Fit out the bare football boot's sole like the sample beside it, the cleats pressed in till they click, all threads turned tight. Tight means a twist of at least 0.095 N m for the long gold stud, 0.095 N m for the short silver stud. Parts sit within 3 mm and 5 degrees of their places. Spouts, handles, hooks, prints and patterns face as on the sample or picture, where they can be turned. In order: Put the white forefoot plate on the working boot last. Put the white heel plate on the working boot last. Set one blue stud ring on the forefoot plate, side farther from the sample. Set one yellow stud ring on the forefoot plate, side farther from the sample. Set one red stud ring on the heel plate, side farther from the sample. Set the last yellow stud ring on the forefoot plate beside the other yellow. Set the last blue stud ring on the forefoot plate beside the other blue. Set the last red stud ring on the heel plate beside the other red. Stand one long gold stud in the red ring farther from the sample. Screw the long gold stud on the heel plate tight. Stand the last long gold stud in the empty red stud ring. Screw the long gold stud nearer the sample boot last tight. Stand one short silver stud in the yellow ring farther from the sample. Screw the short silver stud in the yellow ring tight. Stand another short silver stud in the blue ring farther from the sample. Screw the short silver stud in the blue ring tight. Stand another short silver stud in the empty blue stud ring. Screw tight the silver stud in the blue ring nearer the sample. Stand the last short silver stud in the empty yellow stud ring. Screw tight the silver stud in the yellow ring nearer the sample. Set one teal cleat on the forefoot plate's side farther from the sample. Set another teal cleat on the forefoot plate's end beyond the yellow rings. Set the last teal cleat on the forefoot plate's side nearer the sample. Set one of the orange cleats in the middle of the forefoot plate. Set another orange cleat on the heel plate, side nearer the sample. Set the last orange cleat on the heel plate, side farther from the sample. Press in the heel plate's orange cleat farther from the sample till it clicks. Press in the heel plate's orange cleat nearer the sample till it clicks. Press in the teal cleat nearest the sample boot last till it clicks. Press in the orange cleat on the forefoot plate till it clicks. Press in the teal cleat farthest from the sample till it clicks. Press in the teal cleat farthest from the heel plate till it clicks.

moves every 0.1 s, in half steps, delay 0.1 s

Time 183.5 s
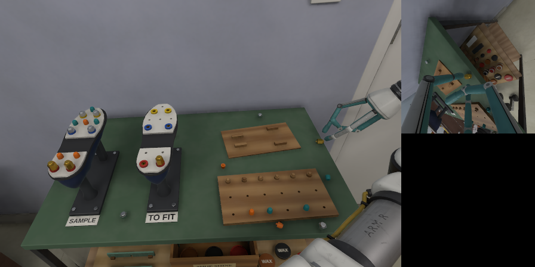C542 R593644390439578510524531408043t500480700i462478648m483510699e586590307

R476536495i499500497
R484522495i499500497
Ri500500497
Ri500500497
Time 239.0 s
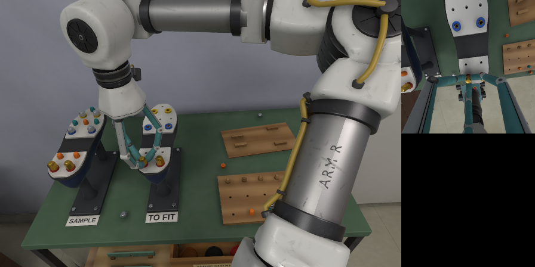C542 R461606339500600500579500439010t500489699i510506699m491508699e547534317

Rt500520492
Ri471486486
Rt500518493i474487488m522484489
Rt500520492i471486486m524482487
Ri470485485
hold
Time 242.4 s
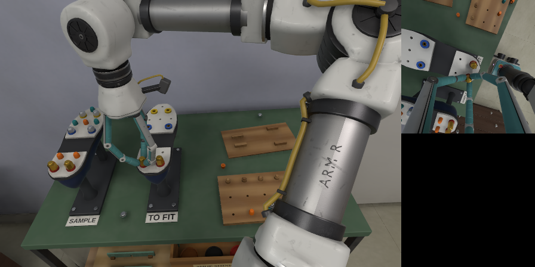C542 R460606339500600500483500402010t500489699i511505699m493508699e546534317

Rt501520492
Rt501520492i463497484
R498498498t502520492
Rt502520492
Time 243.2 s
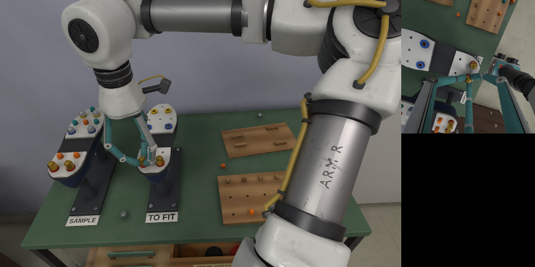C542 R461606339500600500483500401010t500489699i511505699m492508699e547534317

Rt500499500i501500500m499500500
Rt500499500i501501500m499501500
Rt500499500i501502500m498501500
Rt500498500i501502500m498501500
Rt500494500i504504500m493502500
Rt500494500i504504500m494501500
Rm495500500
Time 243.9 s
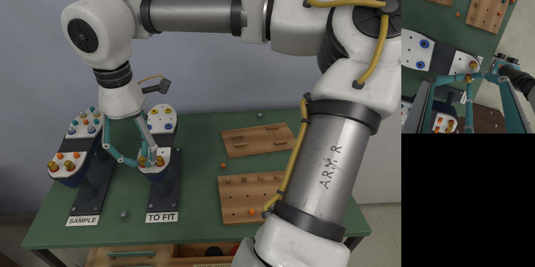C542 R460606339500600500483500401023t500482699i516508700m486511699e547534317

hold
R496492496500498500500
R492468492500496502500
R492444496500488504500
R507434522498476510500
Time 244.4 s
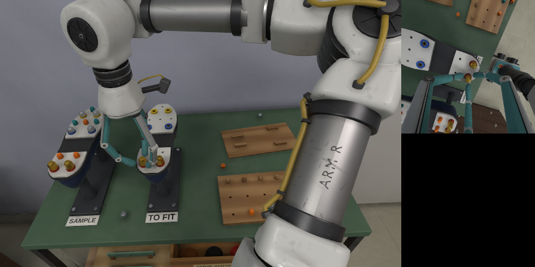C542 R460605339499600499483499401028t500480699i518510700m483510699e547534317

R526444555498466514500
R547474588495458518500
R560504606497454520500e557570518
R566524612499454520500
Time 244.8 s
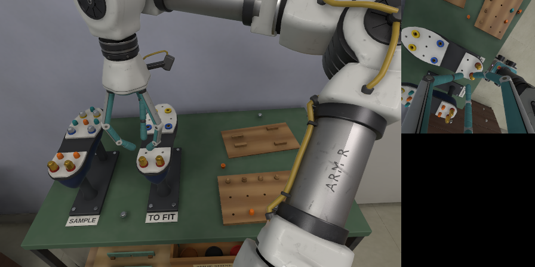C542 R463596345493600497499497400028t500480699i518510700m483510699e551538318

R568534614501454520500
R568536614503452520500
R566538616503452520500
R566538614505452522500
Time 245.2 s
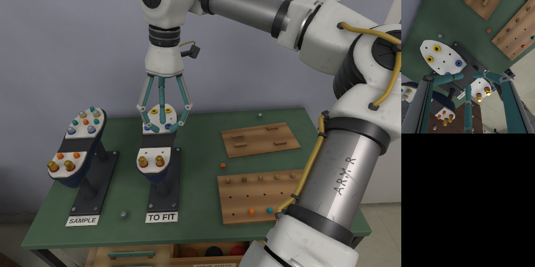C542 R473601364483598493525498403028t500480699i518510700m483510699e558549321

R564540614507454522500
R558544616507454522500e499564530
R546548618509454522500e483558537
R520556617511454524500e462558551
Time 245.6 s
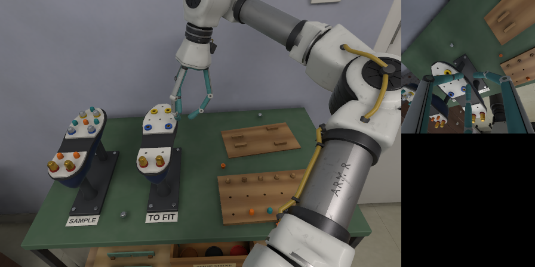C542 R483607382472596490549505413028t500480699i518510700m483510699e561560325

R494566610511456524500e446562558
R467580595511464520500
R447592576509472516500
R438606550
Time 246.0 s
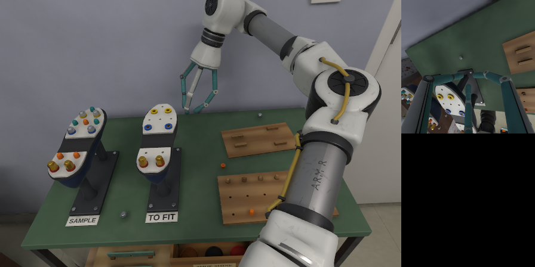C542 R484617400463592486567516428028t500480699i518510700m483510699e554569333

R441612528504492504500
R454600508
R468578499
R482546495502500500500
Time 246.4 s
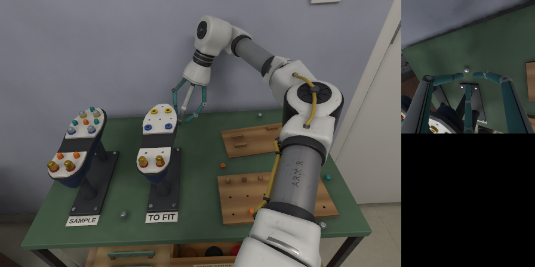C542 R475635407460591485571520433028t500480699i518510700m483510699e547579339

R490522496
hold
hold
hold
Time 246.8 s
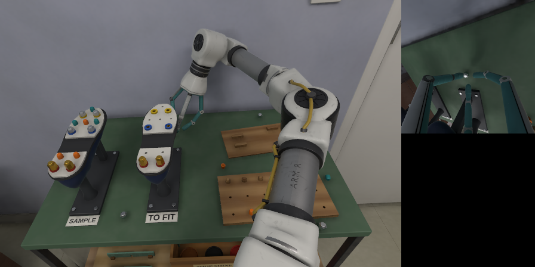C542 R473641407460591486571521433028t500480699i518510700m483510699e547582340

hold
hold
R500498498
R500500498
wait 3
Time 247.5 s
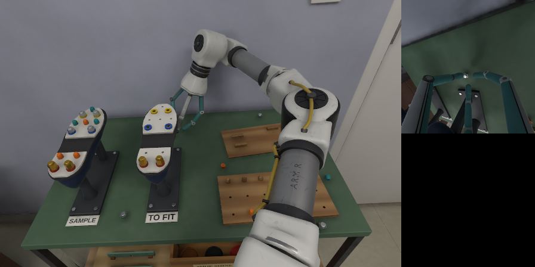C542 R473641407460591486571521433028t500480699i518510700m483510699e547582340

Rt500498500i499500500m498501500
Ri477487491
hold
Ri478487490
Ri480488487
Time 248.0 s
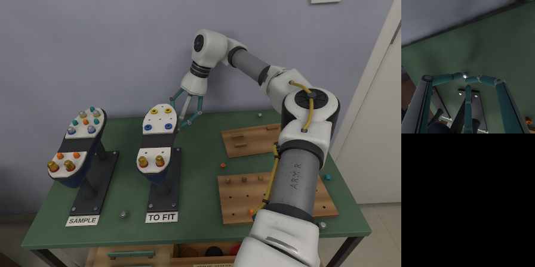C542 R473641407460591486571521433019t500478699i497498692m481511700e547582340

Ri480489486
Ri481489485
Ri486492486
Ri491495488
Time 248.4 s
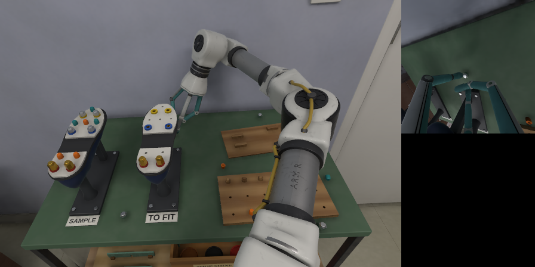C542 R473641407460591486571521433038t500478699i472484674m481511700e547582340

Ri495497490
Ri496498491
Ri497498491
Ri498499491
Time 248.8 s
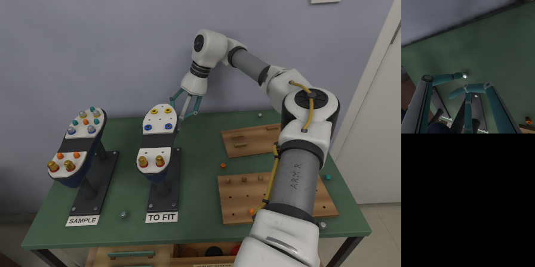C542 R473641407460591486571521433044t500478699i464479660m481511700e547582340

Ri498499491
Ri499499491
R494506498500498500500i499500497
R486522498500494500500i500500497
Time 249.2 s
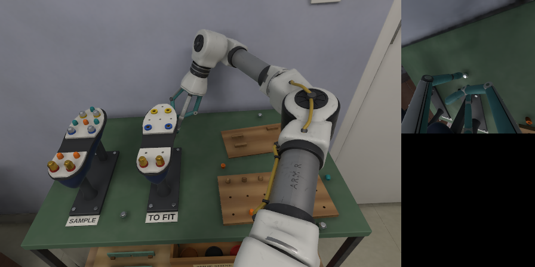C542 R473641407460591486571521433046t500478699i462478647m481511700e547582340

R480536497i500500497
R478542499
R484534499i500500497
R490518498502498500500i500500497
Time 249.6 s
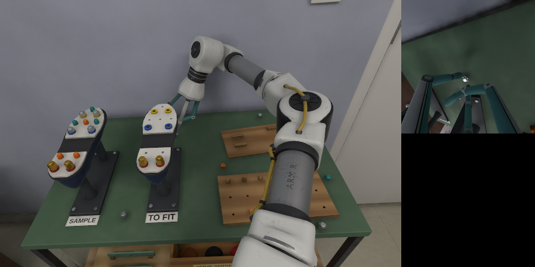C542 R470647407460591485573521435046t500478699i462478644m481511700e546584341

Ri500500497
Ri500500497
R498498498500500500500i500500497
Ri500500497
Ri500500497
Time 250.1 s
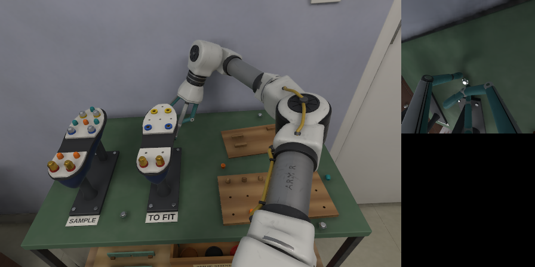C542 R469648407461591485574521436046t500478699i461478639m481511700e545586341

Rt500502501i500500497m503498501
Rt500503501i500500497m505496499
Rt500504501i500500497m506496499
Rt500505500i500500497m506496498
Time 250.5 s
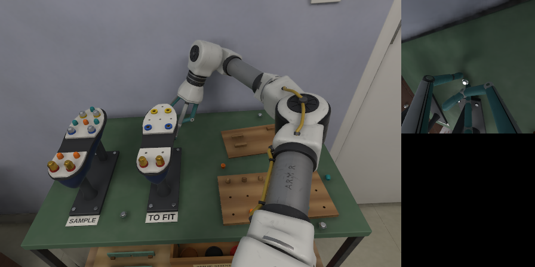C542 R469649407460591485574521436043t500480700i461478635m484510700e545586341

Rt500506499i500500497m506497499
Rt500507499i500500497m505497499
Rt500507498i500500497m505496499
Ri500500497
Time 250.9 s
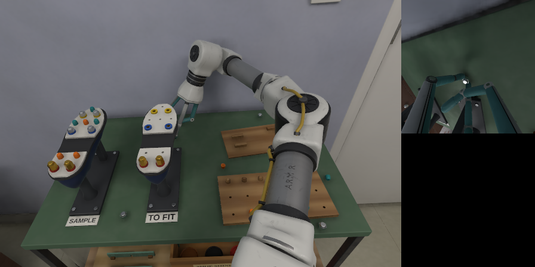C542 R469649407460591485574521436036t500485700i461478631m489508699e545586341

Ri500500497m505494498
Rt500504499i500500497
Ri500500497
Ri500500497
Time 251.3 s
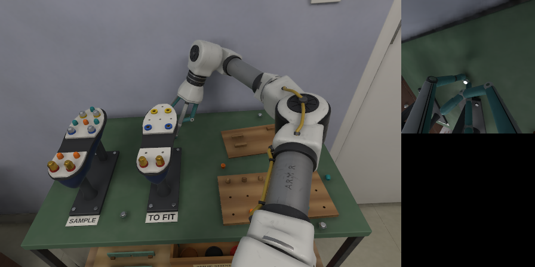C542 R469649407460591485574521436035t500486700i462478628m489508699e545586341

hold
hold
R508478494
R516458493
R528426491e512464490
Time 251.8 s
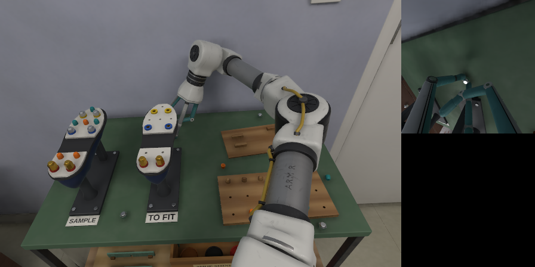C542 R470648407461591485574521436035t500486700i462478625m490508699e545586341

R532404491500502500500
R536386491
R536376491
R532370487500502500500
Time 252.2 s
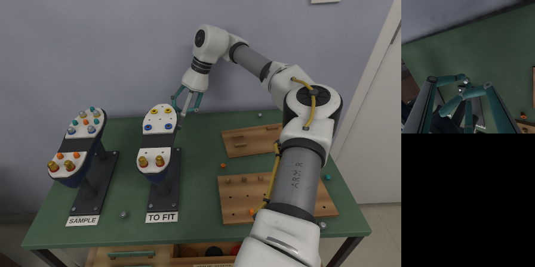C542 R475635406460591485573521435035t500486700i462478625m490508699e548579339

R525370479
R507376458500504500500
R490386440
R471406425
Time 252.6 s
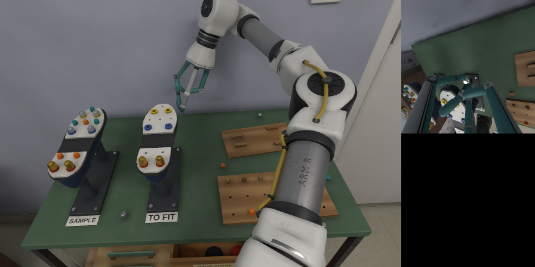C542 R479615403460590486572522434035t500486700i462478625m490508699e549570336

R459430421e519464477
R456468436e512482486
R461498457
R475512479
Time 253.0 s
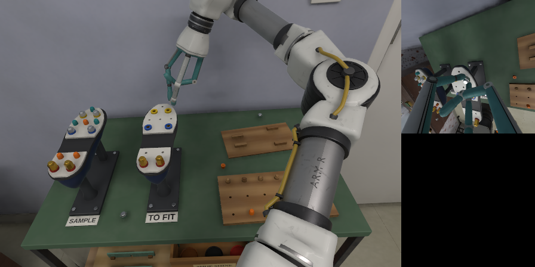C542 R474603392460591486572522434035t500486700i462478625m490508699e553564332

R486512492
hold
hold
hold
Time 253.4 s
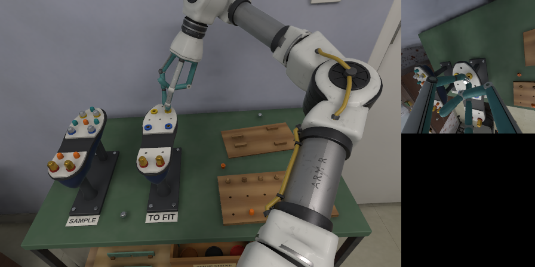C542 R471605390460591486572521434035t500486700i462478625m490508699e553564332

hold
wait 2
R500502498500502498500
R500506498
R500508498
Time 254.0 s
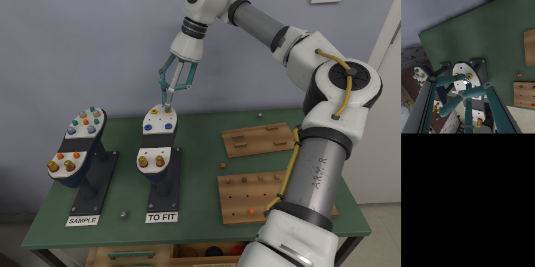C542 R471605390460591486571521433035t500486700i462478625m490508699e553564332

R498508498498500498500
R498508498
R498508498
R498504498
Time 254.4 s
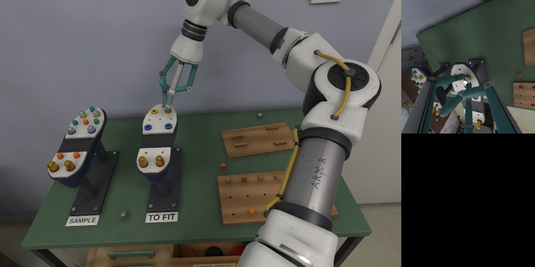C542 R471607390461591485571520433035t500486700i462478625m490508699e553565332

hold
hold
R498496498
hold
R498494498
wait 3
Rt500496499i500500497m496502499
Rt500497499m497502499
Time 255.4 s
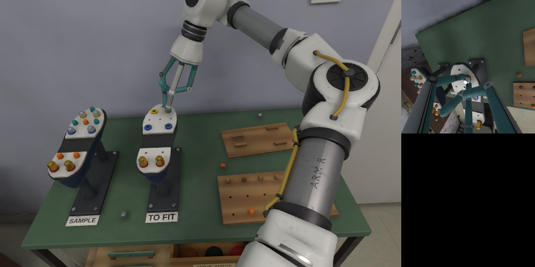C542 R471607390461591485572520433035t500486700i462478625m489508699e553565332

hold
Rt500495501m495502501
Rt500497500m496501501
Rt500498500m497500501
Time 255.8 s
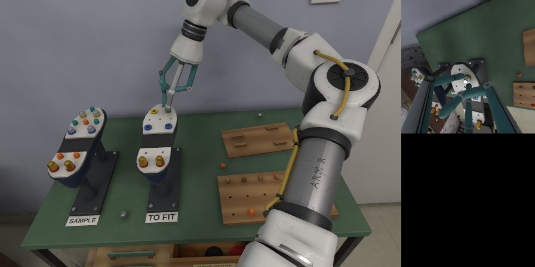C542 R472607390461591485571520433041t500482699i462478622m486510698e553565332

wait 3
R498490496
R498480496
R498468498
R498464498
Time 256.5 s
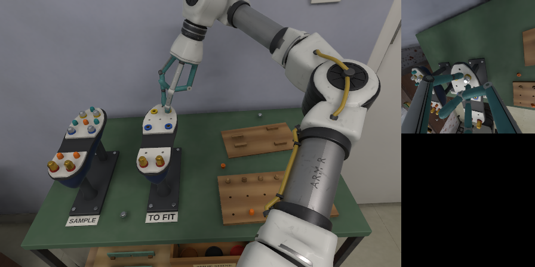C542 R472606390461591485571520433044t500480699i462478622m483510699e553565332

R498470498
hold
hold
hold
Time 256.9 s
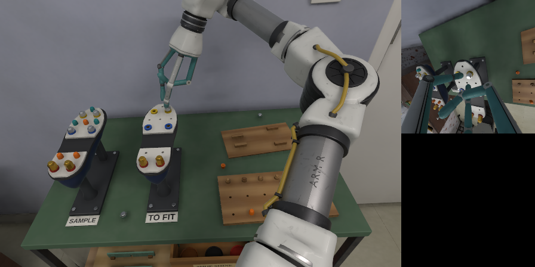C542 R472602390461591485571520433044t500480699i462478622m483510699e552563332

hold
R496492498504494498500t500502500i531518563m502499500
R494488496508488494500t500508498i551529578m510494497
R490486496514480488500t500502499i550529557m502498499
